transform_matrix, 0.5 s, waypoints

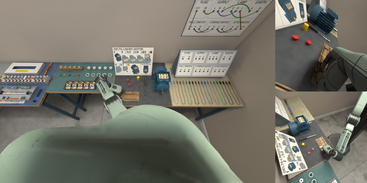R 487 356 11, 0 0 -100, 21 -98 0, 6, tips 22 38 129, 24 75 131, 8 52 89, -13 48 80. Base. Camera 92 21 914, 46 15 -88, 31 -95 0
matrix: 0.977 0.213 0.002 0.487 0.213 -0.977 0.000 0.356 0.002 0.000 -1.000 0.011; gripper: 0.006; thumb: 0.022 0.038 0.129; index: 0.024 0.075 0.131; middle: 0.008 0.052 0.089; ring: -0.013 0.048 0.080
base: 0.000 0.000 0.000

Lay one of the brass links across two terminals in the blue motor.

matrix: 0.977 0.213 0.002 0.487 0.213 -0.977 0.001 0.356 0.002 0.000 -1.000 0.011; gripper: 0.000; thumb: 0.022 0.043 0.129; index: 0.025 0.067 0.131
